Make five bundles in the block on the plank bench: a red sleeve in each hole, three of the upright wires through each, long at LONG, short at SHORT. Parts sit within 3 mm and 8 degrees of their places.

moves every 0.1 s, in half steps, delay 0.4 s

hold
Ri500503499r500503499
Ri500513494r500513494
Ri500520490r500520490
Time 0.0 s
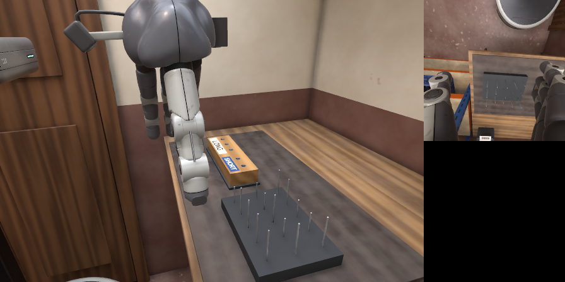C524 R487535324500600500473500596152t500408676i530590678m500590678r470590678e426391346

Ri500528483r500528483
Ri500521485r500521485
Ri500511491r500511491
Ri500505496r500505496
hold
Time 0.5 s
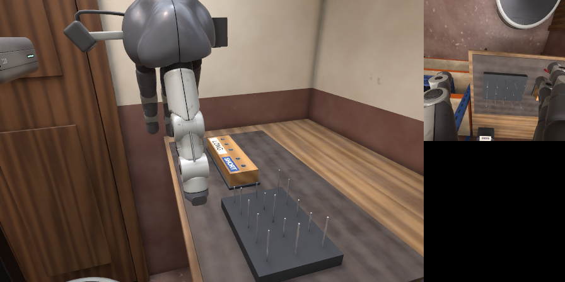C524 R487535324500600500473500596152t500408676i530602673m500590678r470602673e426391346

Rt500501500i500507494m500499500r500507494
R501502506500496500500t500509500m500491500
R500506514500492500500t500512500m500488500
R500512528500490502500t500511499m500489499
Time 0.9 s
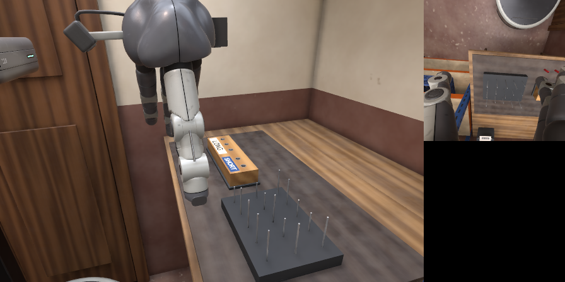C524 R487535324500600500473500596152t500407676i530619662m500590678r470619662e426391346

R500518544502486502500t500509499m500490499
R502524556502484500500t500507500m500489500
R501528564502484500500t500507500m500488500
R499530571502482502500t500507500m500488500
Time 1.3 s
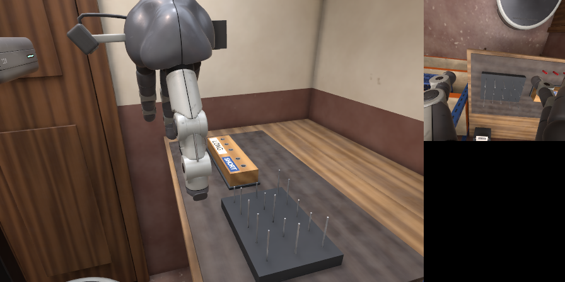C524 R487536326500600500469500595139t500417676i530625657m500579679r470625657e426391347

R502530572502480502500t500507500m500488500
R501530570502480502500t500508500m500488500
R499530571502478502500t500508500m500488500
R501528570502478502500t500509500m500488500
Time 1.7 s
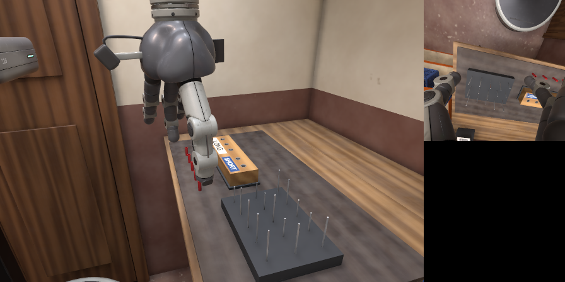C524 R487541337499600501459498591120t500425676i530625657m500568678r470625657e429393349

R501530570502478502500t500509500m500488500
R501532570502478500500t500510499m500488500
R499536567502478500500t500510499m500488500
R501538564504480501500t500510500m500488500
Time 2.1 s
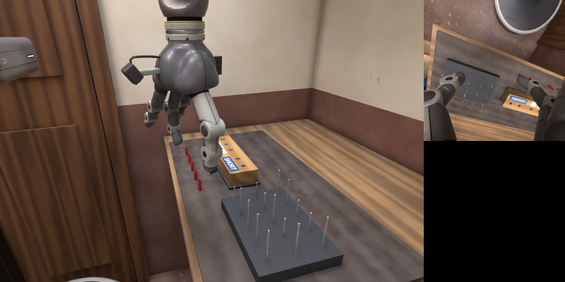C524 R487548355497600502443496582094t500434676i530625657m500551678r470625657e435396353

R501542564504480501500t500511500m500488500
R500546563502480502500t500512500m500488500
R502548558502482500500t500512500m500489500
R501554550502484500500t500512500m500495500e537542533
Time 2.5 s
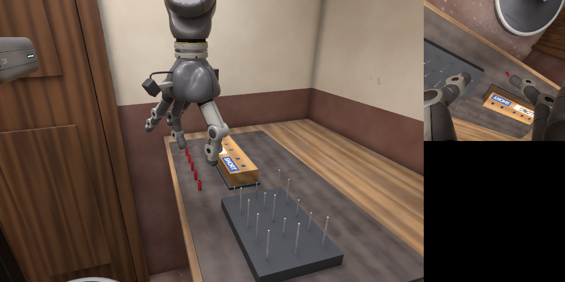C524 R487556370495600503430495571069t500445676i530625657m500537678r470625657e441400359

R502560542502484500500t500512500m500496500e539548533
R500562532502486500500t500512500
R501558522502488500500t500512500
R499546510502492500500t500505500m500499500
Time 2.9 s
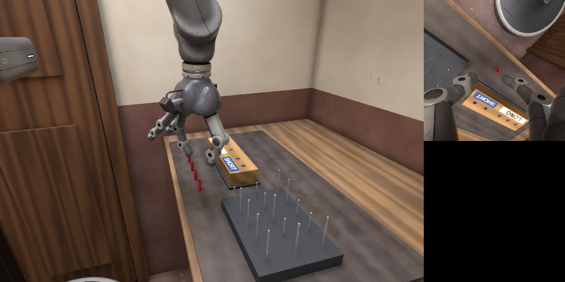C524 R487567384494600504420492560042t500458676i530625657m500523678r470625657e449408364

R501530504t500506498i500498502m500488496r500498502
R498516500t500504500i500499500m500499500r500499500
R500506500500500500500t500506499i500499501m500494498r500499501
Rt500512496i500497502m500486494r500497502
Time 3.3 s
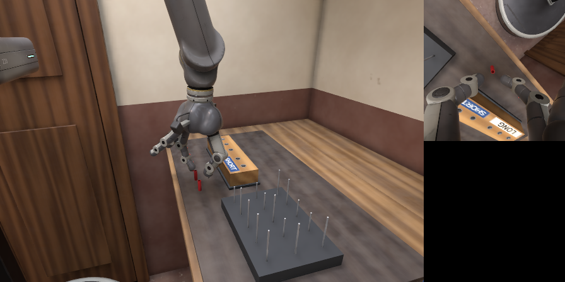C524 R487579390492600504415491552028t500470676i530625657m500521678r470625657e458419370

Rt500501500i500503497m500502500r500503497
Rt500499501m500509503
R500504500
R500512500
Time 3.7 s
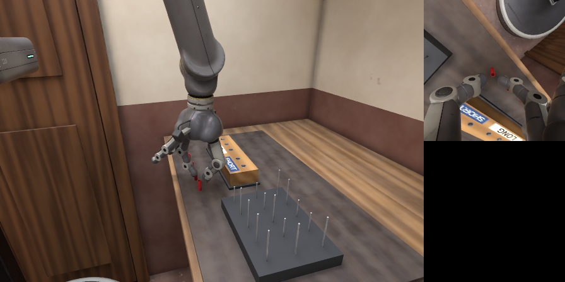C524 R487583391492600505414491551015t500476675i530621660m500515676r470621660e460423371

R500520500t500499501
R498522500
R498522498
R498520498
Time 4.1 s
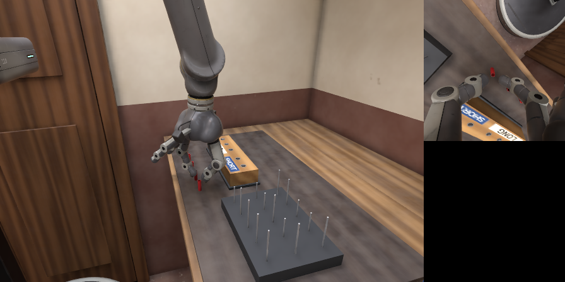C524 R487584391492600505414491551018t500478675i530624657m500519678r470624657e460423371

R500514500
hold
hold
Rt500505500m500495500
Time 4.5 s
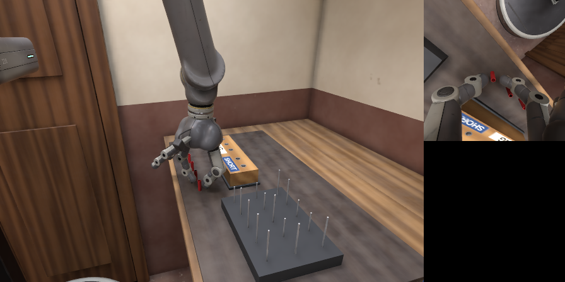C524 R487589391492600505414491551020t500477676i530624657m500520678r470624657e463427371

hold
Rt500505500m500495500
Rt500505500m500495500
Rt500505500m500495500
Rt500505500m500495500
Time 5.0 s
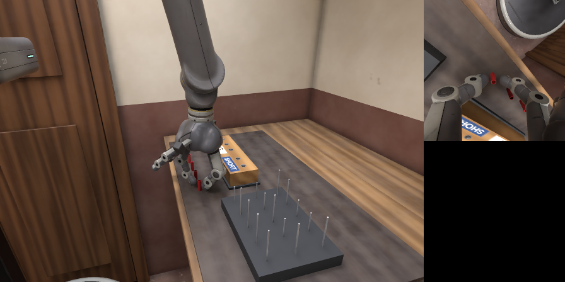C524 R487590391492600505414491551019t500477676i530624657m500520678r470624657e463428371

Rt500501499m500497499
Rt500504498i500497503m500493497r500497503
Rt500507497i500493506m500489495r500493506
Rm500489495
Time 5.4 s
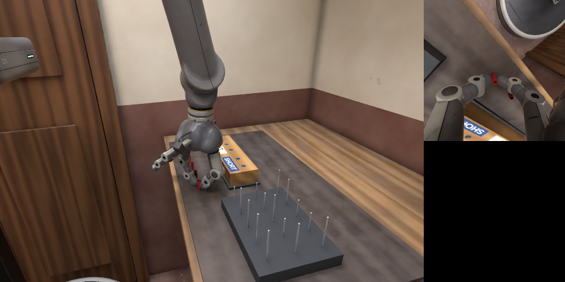C524 R487590391492600505414491551006t500484676i530624657m500513679r470624657e463428371

R500498500t500508497i500492506m500488495r500492506
R500492500i500492506r500492506
R500482500i500492506r500492506
R500466500i500492505r500492505
